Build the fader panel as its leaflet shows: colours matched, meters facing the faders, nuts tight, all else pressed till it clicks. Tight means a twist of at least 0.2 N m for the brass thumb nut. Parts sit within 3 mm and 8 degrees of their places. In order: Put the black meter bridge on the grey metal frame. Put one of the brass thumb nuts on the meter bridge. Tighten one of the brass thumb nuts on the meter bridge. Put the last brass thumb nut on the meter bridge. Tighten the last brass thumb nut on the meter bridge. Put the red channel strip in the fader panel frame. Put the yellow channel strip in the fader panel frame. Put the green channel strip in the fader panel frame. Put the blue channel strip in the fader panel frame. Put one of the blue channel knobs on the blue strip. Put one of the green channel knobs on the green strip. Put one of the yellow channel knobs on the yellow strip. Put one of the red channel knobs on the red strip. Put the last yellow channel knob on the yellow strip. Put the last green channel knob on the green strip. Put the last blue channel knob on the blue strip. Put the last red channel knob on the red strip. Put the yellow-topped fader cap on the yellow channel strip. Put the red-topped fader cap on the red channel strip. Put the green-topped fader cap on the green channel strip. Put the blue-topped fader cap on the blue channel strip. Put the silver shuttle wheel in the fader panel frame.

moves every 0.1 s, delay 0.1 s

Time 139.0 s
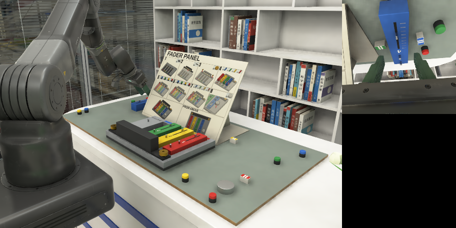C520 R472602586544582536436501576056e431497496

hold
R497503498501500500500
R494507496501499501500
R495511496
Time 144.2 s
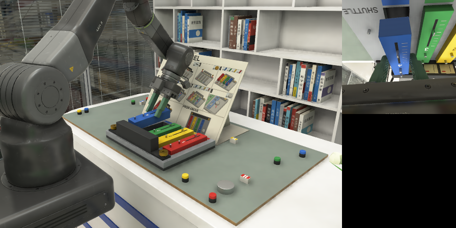C520 R482597505455584470566509425040e466479474

hold
hold
hold
R500501499
R500503499
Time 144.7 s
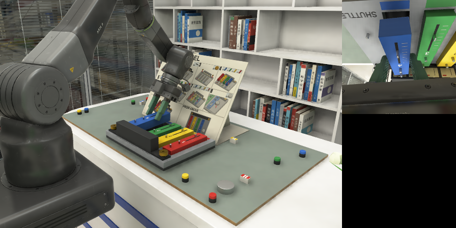C520 R482599505455584470566509425040e466481476

R500504499500501500500
R500503498
R500502498
R500500498
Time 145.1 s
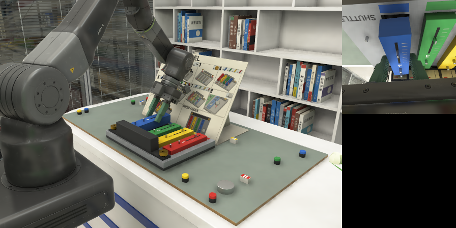C520 R482601505455584471565508424040e467481476

R499500498499500499500
R499500498497500497500
R498501499495500496500
R498502499495500496500
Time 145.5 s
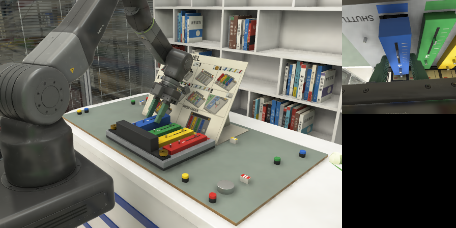C520 R482602504457585468565504424040e466482477

R499503499497500499500
R500503499498500501500
R500504499498500502500
R500504499498500502500
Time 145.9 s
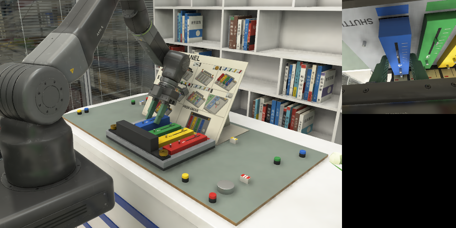C520 R482603505459584465565500424040e465484479

R500504500499500502500
R500504500499500501500
R501504499
R500505499
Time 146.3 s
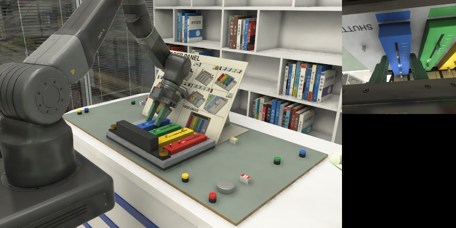C520 R482605505457582462565500424040e466487481

R500505499
R500505499
R500506499
hold
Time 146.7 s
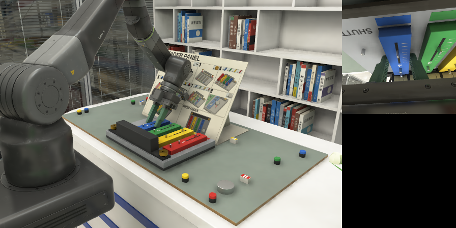C520 R482607505457582462565500424040e467488482

hold
R500503499
R500500499501500500515
R500500499501500500509
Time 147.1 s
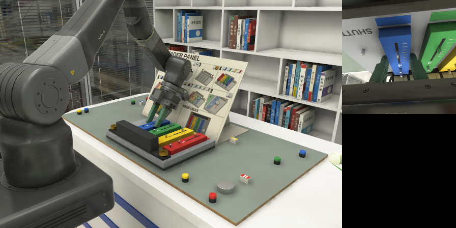C520 R482607505457582462565500424040e467488481

hold
hold
hold
hold
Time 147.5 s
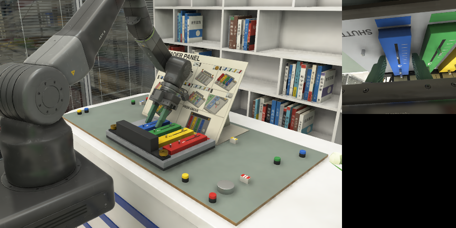C520 R482607505457582463565500424049e467488481

R500497499
R500491499
R502484497
R511476491501500498500
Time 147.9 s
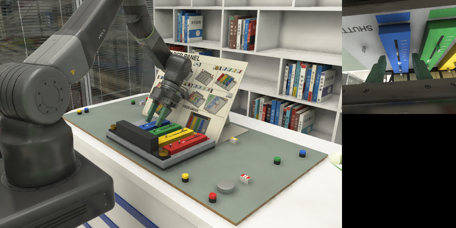C520 R482604505457582463565500424049e467487481

R522473483502500497500
R536483473504500496500
R548496466505500494486
R554501463506500493500
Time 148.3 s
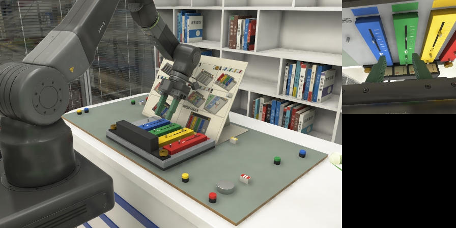C520 R494596496461586467565500424049e470479473

R554501463506500493500
R554501464505500493500
R556501467505499493500
R559502471506499493500
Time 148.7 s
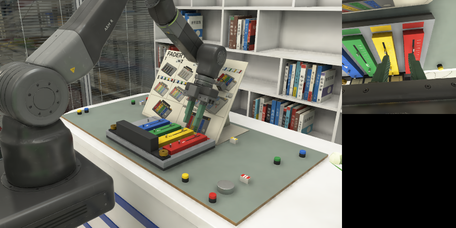C520 R518597481469592474565500424035e481476462

R561502475506500492500
R562501479506500492500
R563501482506500492500
R564501486506500493500
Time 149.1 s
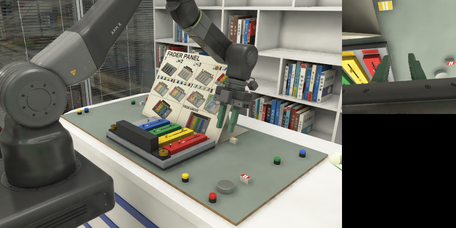C520 R545598471479596483565501424035e492479453

R564501489506499493500
R565501490505499492500
R565501491505500492500
R565501491506500492500
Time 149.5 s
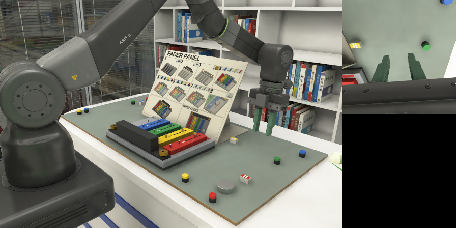C520 R573598466489599491566500425035e504488447

R562503491506500493500
R553511493505500494500
R540521495504500495500
R522523498
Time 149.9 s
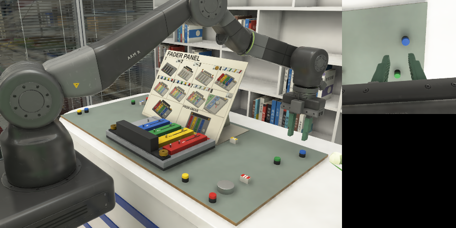C520 R598602462498600498566500424035e516503442

R507518500501500498500
R500509502
R498503501
hold
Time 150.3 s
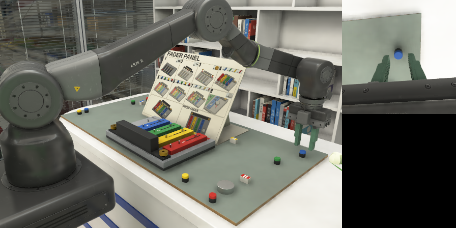C520 R602609461500600500565500424035e520511442

hold
R499499501
hold
R499503500
R498509500
R498513500
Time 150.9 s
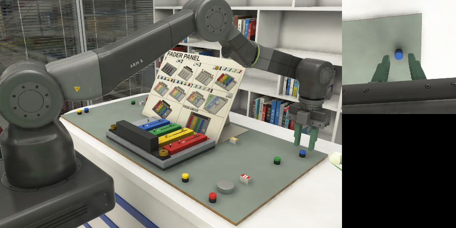C520 R602609462500600500565500424035e520512442

R498513501
R499510500
hold
R499500500500500500466
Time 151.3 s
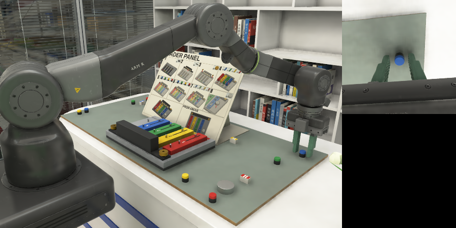C520 R602615462500600500565500424035e521515442

hold
hold
hold
hold
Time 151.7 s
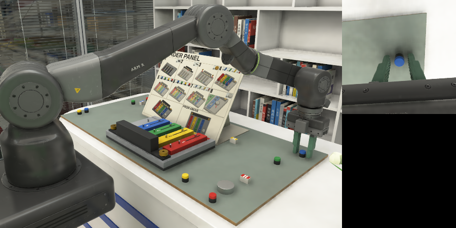C520 R602615462500600500565500424022e521515442

hold
R499494500
R499486500
R490478502
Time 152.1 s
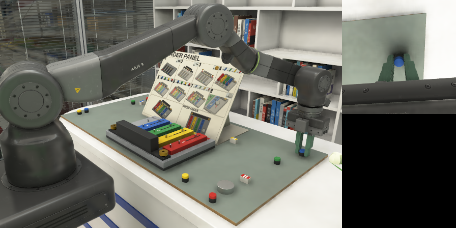C520 R602614462500600500565500424018e520515442

R475472505
R459473509
R444483513
R436491515
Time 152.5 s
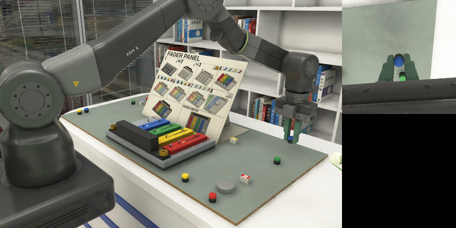C520 R585603465500600500566500424018e510494444

R434493515
R434493515
R433493515
R434493515
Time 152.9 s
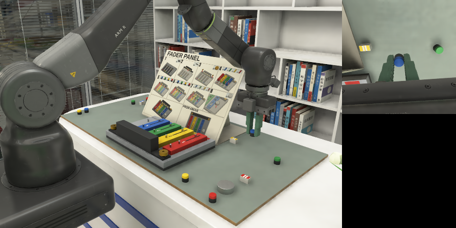C520 R560601471500600500565500424018e499481447

R434494515
R434494515
R434493514
R435493514
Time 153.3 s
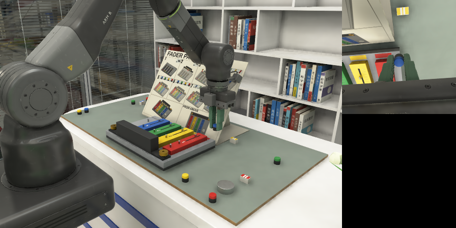C520 R532598478500600500565499424018e482469451

R435493515
R435494515
R435494515
R434493515
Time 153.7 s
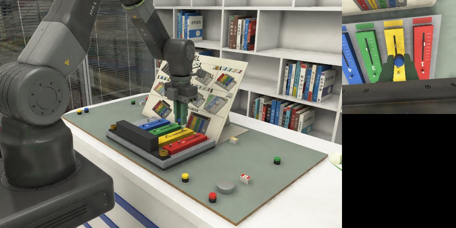C520 R500596485501600500565499424018e461459454

R434493515
R438497514
R444502513
R459509509
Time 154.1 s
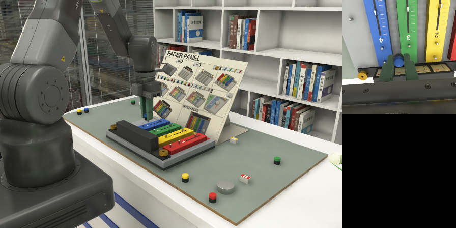C520 R476594491501600500565499424018e448455455

R480515504
R495514501
hold
R501501500
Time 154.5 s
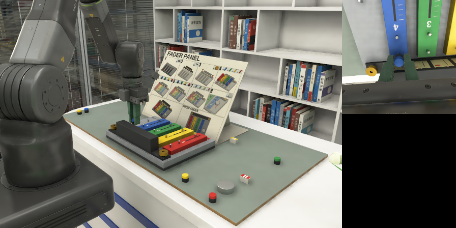C520 R468599493500600500565500424018e442458460

hold
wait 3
R499501499
R499502499
R499504499
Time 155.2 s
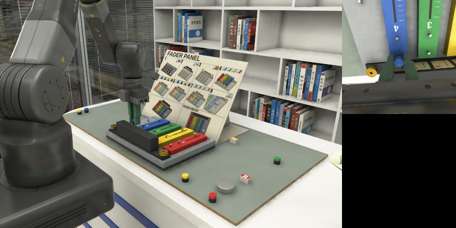C520 R468600493500600500565500424018e443458461

R500505499
R500505499
R500505499
R500505499
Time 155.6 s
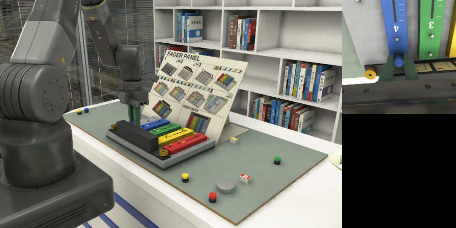C520 R468602493500600500565500424018e443460463

R500505499
R500505499
R500504499
hold
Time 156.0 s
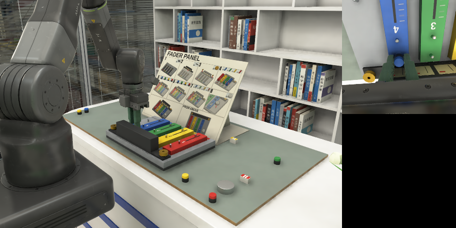C520 R468604493500600500565500424018e444461464

hold
R500501499
R500500499500500500514
R500500499500500500508
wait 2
